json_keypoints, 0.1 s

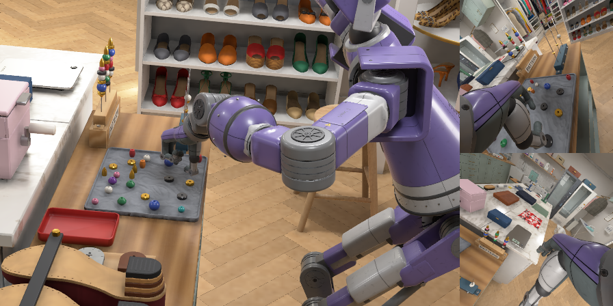R 517 -323 420, 0 0 -100, 100 0 0, 96, tips 15 -12 123, 21 106 124, 4 106 125, -13 107 122. L 482 153 60, 2 -1 -100, -71 71 -2, 16, tips 17 -25 106, 17 -69 108, 6 -44 74, -10 -40 65. Base. Camera 343 1640 879, 2 -89 -46, -99 -7 9
{"right": {"points": [516.5, -323.5, 540.2, 458.6, -323.5, 420.2, 574.6, -323.5, 420.2], "thumb": [14.9, -12.0, 123.1], "index": [21.1, 105.6, 124.2], "middle": [3.9, 106.3, 125.3], "ring": [-12.5, 106.7, 121.6]}, "left": {"points": [479.5, 154.3, 180.5, 469.2, 165.4, 60.1, 494.5, 140.1, 60.9], "thumb": [17.0, -25.4, 106.5], "index": [17.4, -68.6, 107.5], "middle": [6.3, -43.5, 74.2], "ring": [-10.2, -40.1, 65.5]}, "base": [0.0, 0.0, 0.000]}

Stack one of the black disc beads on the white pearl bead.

{"right": {"points": [516.6, -323.6, 540.6, 458.7, -323.6, 420.5, 574.7, -323.6, 420.6]}, "left": {"points": [474.4, 178.5, 161.5, 463.9, 189.8, 41.1, 489.2, 164.6, 41.9], "thumb": [17.0, -25.5, 106.5], "index": [17.4, -68.7, 107.5], "middle": [6.3, -43.5, 74.3], "ring": [-10.2, -40.1, 65.6]}, "base": [0.0, 0.2, 0.000]}
